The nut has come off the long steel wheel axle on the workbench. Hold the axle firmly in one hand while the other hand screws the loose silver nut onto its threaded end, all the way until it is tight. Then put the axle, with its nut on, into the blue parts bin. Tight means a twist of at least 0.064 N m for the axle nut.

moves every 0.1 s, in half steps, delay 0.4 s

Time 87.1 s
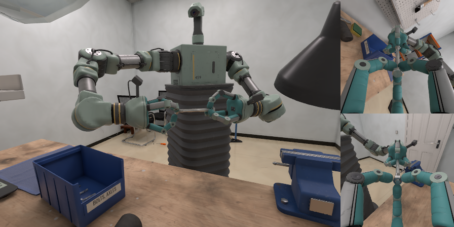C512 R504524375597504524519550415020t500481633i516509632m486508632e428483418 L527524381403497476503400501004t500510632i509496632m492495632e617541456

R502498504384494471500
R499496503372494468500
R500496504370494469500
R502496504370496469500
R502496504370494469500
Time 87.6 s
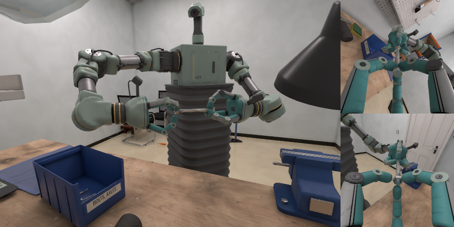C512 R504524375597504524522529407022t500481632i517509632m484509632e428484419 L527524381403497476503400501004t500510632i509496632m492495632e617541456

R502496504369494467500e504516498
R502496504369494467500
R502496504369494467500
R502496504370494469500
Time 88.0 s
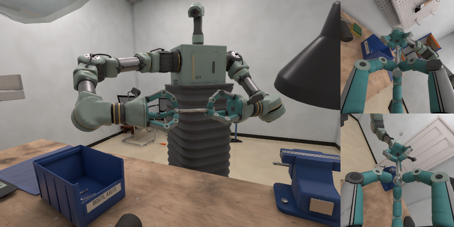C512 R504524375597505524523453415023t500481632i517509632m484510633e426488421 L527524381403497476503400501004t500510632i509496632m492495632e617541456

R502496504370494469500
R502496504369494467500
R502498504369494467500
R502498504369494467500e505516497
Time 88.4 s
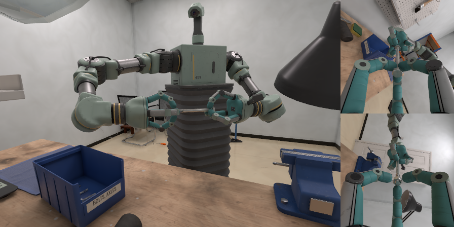C512 R504524375597504524508402484023t500481632i517509632m484510633e426491422 L527525381403497476503400501004t500510632i509496632m492495632e617541456

R502496504369496467500
R502496504369496467500
R503496505370494469500
R502496504370494469500
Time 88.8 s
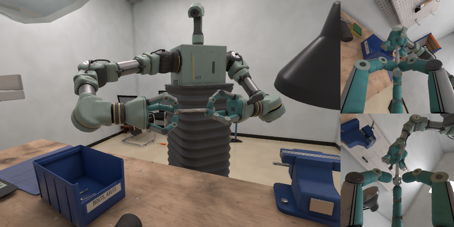C512 R504524375597504524491414550023t500481632i517509632m484510633e425493423 L527524381403497476503400501004t500510632i509496632m492495632e617541456

R502496504370494469500
R502496504369494467500e504514500
R502498504369494467500
R502496504369494467500
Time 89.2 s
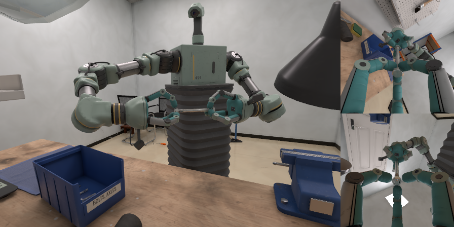C512 R504524375597504524477487596023t500481632i517509632m484510633e425497424 L527524381403497476503400501004t500510632i509496632m492495632e617541456

R502496504369494467500
R502496504369496467500 Li481513481m518514483
R503498505377496470500
R502498504413496480500e507510497
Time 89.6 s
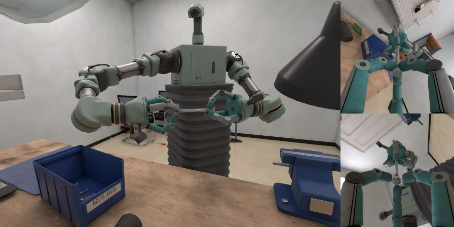C512 R504524375597504524477554581023t500481632i517509632m484510633e425498425 L527525381403497476503400501004t500510632i509496632m492495632e617541456

R502496504455498488500
hold
R502496504497500499500t500504500i497498500m504498500
Rt500505500i496498500m504497500
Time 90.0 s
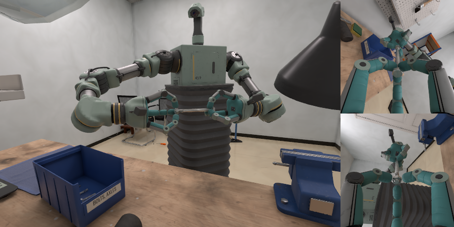C512 R504524375597504524491598519023t500481632i517509632m484510633e425501426 L527524381403497476503400501004t500510632i509496632m492495632e617541456

Rt500505500i496498500m505497500
Rt500504500i496498500m505497500
Rt500499500i501500500m505497500
Rt500501498i497498497m503498497
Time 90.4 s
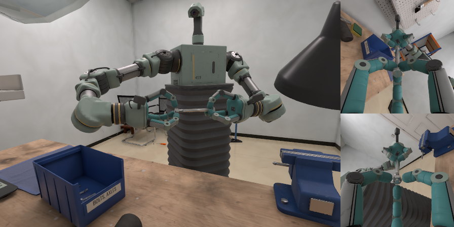C512 R504524375597504524496600499019t500483632i516509632m485509633e425501426 L527524381403497476503400501004t500510632i509496632m492496632e617541456

Rt500505496i492495494m507496493
Rt500507496i490495494m507496493
R504496505505500502500t500505498i494497497m504498497
R504498505543502511500t500505497i493496496
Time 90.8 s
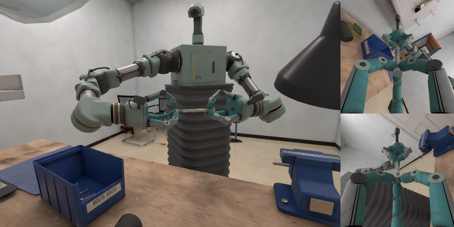C512 R504524375597504524496600499014t500484633i514508633m489506634e425501426 L527524381403497476503400501004t500510632i509496632m492496632e617541456

R504498505586504521500t500505497m505497497
R504498505616506529500t500506497i492495495m506496496
R504496505628506532500t500506496i491495494m507496495
R504496505630506531500t500507496i491494494m507495495
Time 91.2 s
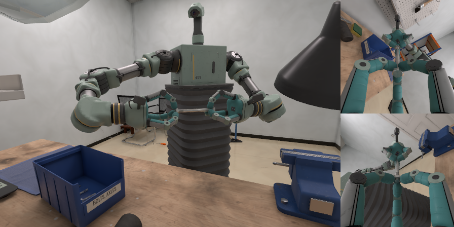C512 R504523375597504524495600501012t500485632i513507632m490506632e425501426 L528524381403497476503400501004t500510632i509496632m492496632e617541456

R503496505631506533500t500507495i490494493m508495494e507486486
R503496505631506533500t500508495i489493493m509495494
R502496504631506533500i489493491m509494493
R504498505630506531500
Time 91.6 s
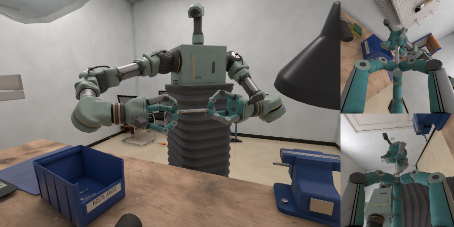C512 R504524375597504524480569569012t500486632i513507632m490506632e425499425 L528525381403497476503400501004t500510632i509496632m492496632e617541457

R504498503630506531500e508486485
R504496505630506531500
R504496505631504533500
R503496505631504533500
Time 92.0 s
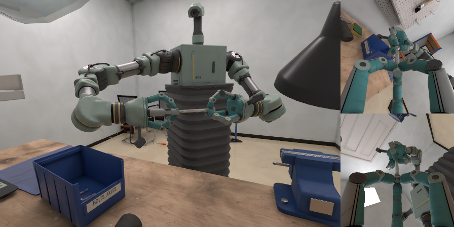C512 R504524375597504524476496597012t500486632i513507632m489506632e425496424 L528525381403497476503400501004t500510632i509496632m492496632e617540457

R504498505631506533500
R504498505631506533500t500509494i489492491
R504498505631506533500e509484487
R504496505630506531500
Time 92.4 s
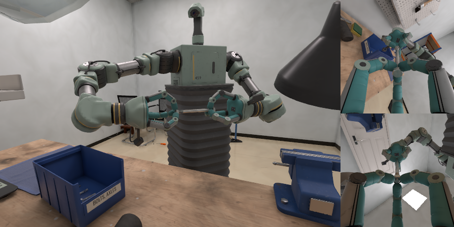C512 R504524375597504524485432572012t500485632i513507632m489506631e425494424 L528525381403497476503400501004t500510632i509496632m492496632e617541456

R504496505628506532500
R504496505628504532500
R504498505631504533500
R504496503631506533500
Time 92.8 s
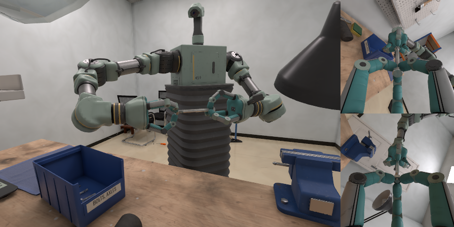C512 R504524375597504524504400502012t500485632i513507632m489506632e425492423 L528525381403497476503400501004t500510632i509496632m492496632e617541456

R504498505631506533500e514482482
R504496505630506531500 Lt500484485m519514482
R504496505630506531500
R504496505631506533500
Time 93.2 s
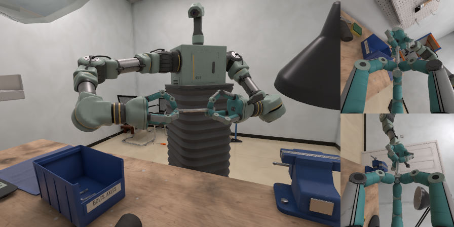C512 R504524375597504524520429432012t500485632i513507632m489506632e426489421 L528524381403497476503400501004t500510632i509496632m492496632e617541456

R503496505624504532500
R503496505588504522500
hold
hold
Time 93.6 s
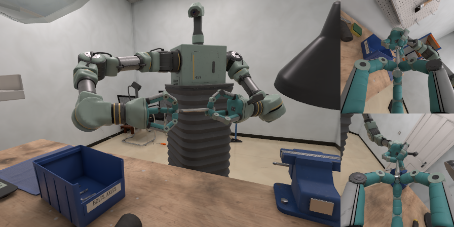C512 R504524375597504524524502403012t500486632i513507632m489506632e427486420 L528524381403497476503400501004t500511632i509496632m492496632e617540456

hold
R504496503
Rt500507495i492493494m507495496
Rt500502498i497498498m502498498
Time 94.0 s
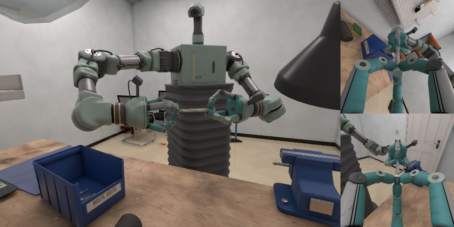C512 R504524375597504524519550415012t500486632i513507632m489506632e428484419 L528524381403497476503400501004t500511632i509496632m492496632e617540457

Rt500499500i501500500m499500500
Rt500498500i502501500m498501500
Rt500496500i503502500m497502500
Ri503502500m497502500
hold
Rm497502500
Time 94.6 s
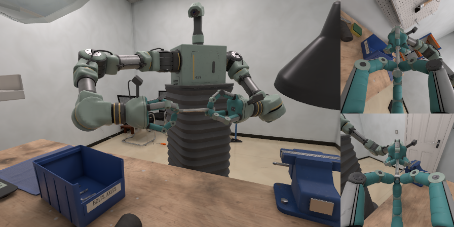C512 R504524375597504524519550415012t500485632i513507632m489506632e428484419 L528524381403497476503400501004t500511632i509496632m492496632e617540457

R502496504493500499500i500500501m497502501
R502496504457498489500t500500501i500500501
R502496504414496479500
R500498504384494471500
R500498504373494470500e502516499
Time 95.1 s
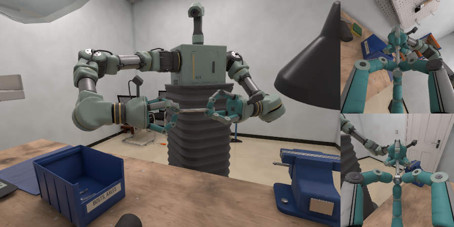C512 R504524375597504524519549415020t500481632i516509632m485508632e428484419 L527524381403497476503400501004t500511632i509496632m492496632e617540456

R502496504370494469500
R504496503369494467500
R503496505369494467500
R502496504369494467500
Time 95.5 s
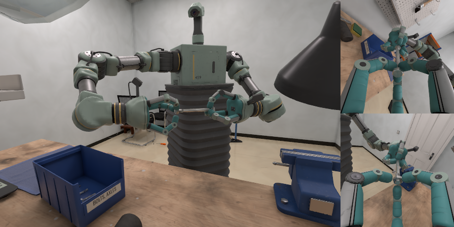C512 R504524375597504524523511403022t500481633i516509633m484509632e427486420 L527524381403497476503400501004t500511632i509496632m492496632e617540456

R502496504370494469500
R502496504370494469500
R502496504370494469500
R502496504369494467500e503514501
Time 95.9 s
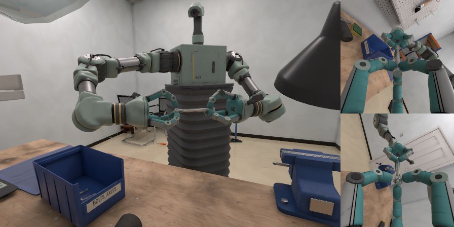C512 R504524375597504524520429433022t500481633i516509633m484509632e426489421 L527524381403497476503400501004t500511632i509496632m492496632e617540457

R502496504369494467500
R502496504369494467500
R502496504369496467500
R502498504369496467500
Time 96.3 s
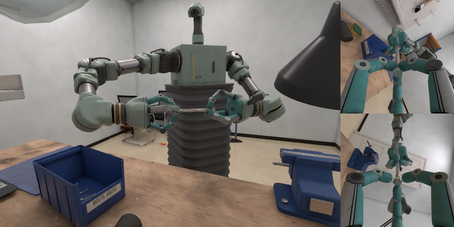C512 R504523375597504524504400503022t500481633i516509633m484509632e426492422 L527524381403497476503400501004t500511632i509496632m492496632e617540457

R502498504369494467500
R502496504370494469500e505512497
R502496504370494469500 Lt500484486m519513481
R502496504370496469500
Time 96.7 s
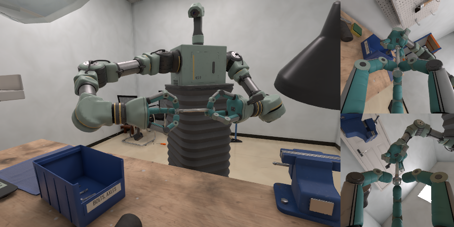C512 R504524375597504524485433572022t500481633i516509633m484509632e425495424 L527524381403497476503400501004t500511632i509496632m492496632e617541456

R502498504369494467500
R503496505369494467500
R502496504369494467500
R502496504369494467500
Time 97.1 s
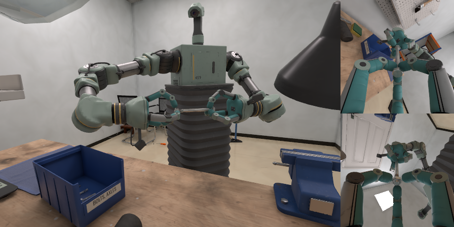C512 R504523375597504524476496597022t500481633i516509633m484509632e425496424 L527524381403497476503400501004t500511632i509496632m492496632e617541456

R502496504369494467500e506514499
R502498504375496471500
R502496504413498480500
R502496504455498488500
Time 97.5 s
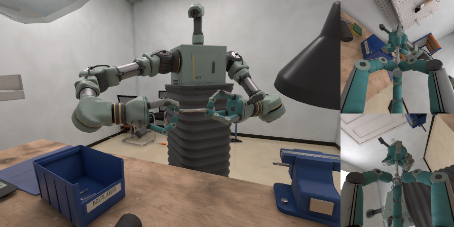C512 R504524375597504524480570569022t500481633i516509633m484509632e425499425 L527524381403497476503400501004t500511632i509496632m492496632e617541456

hold
Rt500505500i496498500m503498500
Rm504498500
Rt500505500i495498500m504498500
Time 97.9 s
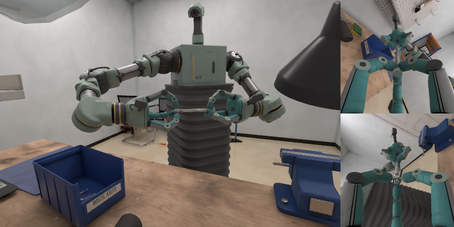C512 R504524375597504524495600502022t500481633i516509633m484509632e425501426 L527524381403497476503400501004t500511632i509496632m492496632e617541456

Rt500499500i498499500m504498500
Ri500500499m502499500
Rt500507495i491494493m508495494
Rt500514491i483490486m515491487
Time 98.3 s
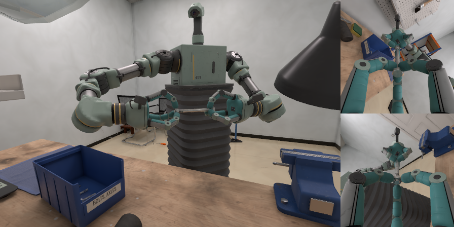C512 R504524375597504524496600499016t500485633i514508633m485508633e425502426 L527524381403497476503400501004t500511632i509496632m492496632e617541456

Rt500514491i482490486m516491486
R500498504t500512492i484491488m515492488
R493496503
R487496502505500502500
R487496500540502510500
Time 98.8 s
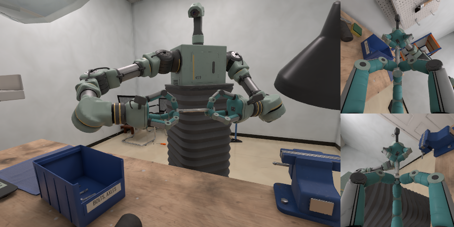C512 R504523375597504524496600499012t500486632i512507632m488507632e425502426 L527524381403497476503400501004t500511632i509496632m492496632e617541456

R491496500578504520500t500513490i483489484m517491485
R494496501609506528500t500515489i481488482m519489483
R496496502621506531500t500517487i479487479m521488480
R496496502624506532500
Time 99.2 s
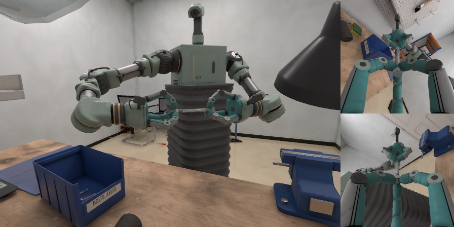C512 R503523375597504524496600501011t500486633i512507633m488507632e425501426 L527524381403497476503400501004t500511632i509496632m492496632e617541456

R497496504624506532500e504484489
R496496502624506532500
R496496502626506531500
R496496502626506531500
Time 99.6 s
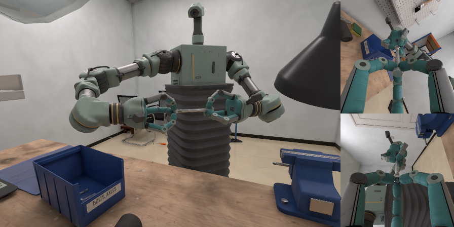C512 R503523375597504524482579558011t500486633i512507633m488507632e425500425 L527524381403497476503400501004t500511632i509496632m492496632e617541456

R496496502624506532500
R496496502624506532500
R496496502624506532500e506484488
R497498504624506532500
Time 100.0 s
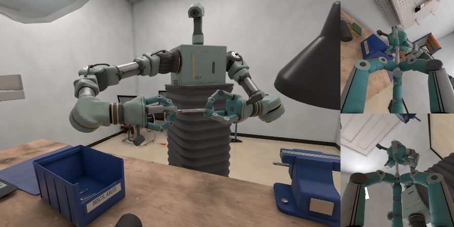C512 R503523375597504524475525594011t500486633i512507633m488507632e425497425 L527524381403497476503400501004t500511632i509496632m492496632e617541456

R497496504624506532500
R496496502624506532500
R496496502626506531500
R496496502626506531500
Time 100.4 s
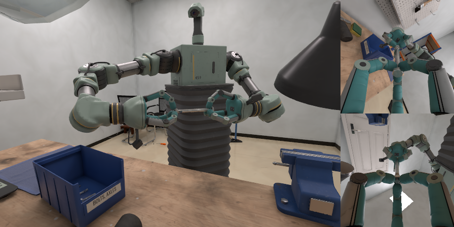C512 R503523375597504524482443580011t500486633i512507633m488507632e425494423 L527524381403497476503400501004t500511632i509496632m492496632e617541456

R496498502621506531500e509484487
R496496502603506526500t500517486m521489481
R496496502586504521500
R496496502573504518500
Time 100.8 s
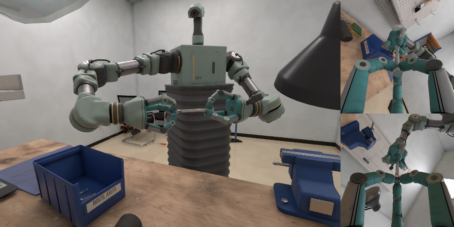C512 R503523375597504524499402521011t500486633i512507633m488507632e425492423 L527524381403497476503400501004t500511632i509496632m492496632e617541456

R496498502568504516500
R496496502566504517500 Lm520512480
R497498504566504517500
R497496504566504517500
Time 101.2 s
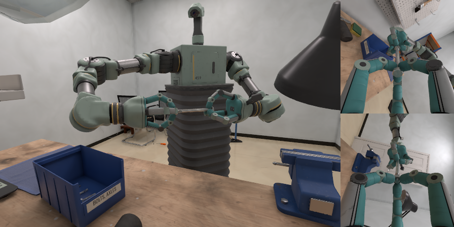C512 R503523375597504524512406467011t500486633i512507633m488507632e426490422 L527524381403497476503400501004t500511632i509496632m492496632e617541456

R497496504562504515500
R496496502543502511500
R496496502523502507500
R496496502508500503500
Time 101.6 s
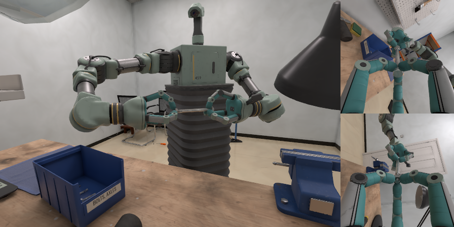C512 R503523375597504524520428433011t500487633i512507633m488507632e426489421 L527524381403497476503400501004t500511632i508495632m491497633e617541456

Li484516481m522510479
hold
R496498502503502501500
R498498501515502504500
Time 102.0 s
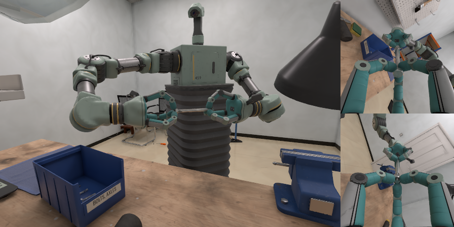C512 R503523375597504524523451416011t500487633i512507633m488507632e426488421 L527524381403497476503400501004t500511632i507494632m490498633e617541456

R496498502528502509500t500517485i478488479 Lm523509479
R496496502528502507500
hold
hold
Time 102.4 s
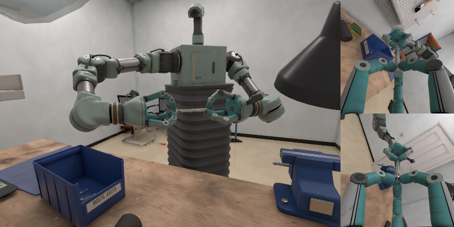C512 R503524375597504524523454414011t500487633i512507633m488507632e426488421 L527524381403497476503400501004t500511632i507494632m490498633e617541456

hold
R504496505475500494500 Li484517481m523508479
R512498506452498488500t500513490i482491485m516491487e508500494
R512498507453498489500t500505497i493496496m506497496e507504492
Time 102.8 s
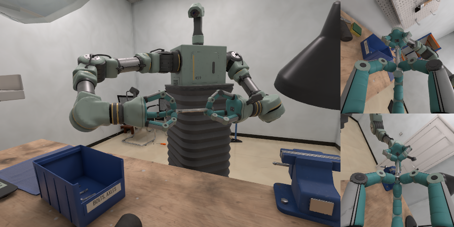C512 R503523375597504524524465410011t500487633i512507633m488507632e426488421 L527524381403497476503400500004t500511632i507494632m490498633e617541456

Rt500499500i501500500m499500500
Rt500498500i502501500m498501500
Rt500496500i503502500m497502500
Rt500495500i505503500m496503500 Li483517480m522508480
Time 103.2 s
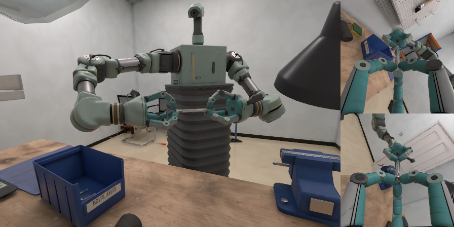C512 R503524375597504524523449417011t500487633i512507633m488507632e426488421 L527524381403497476503400501004t500511632i508495632m491497632e617541456

Rt500494500i506503500m495503500
Rt500496500i504502500
Rt500498500
Li479513480m519511481
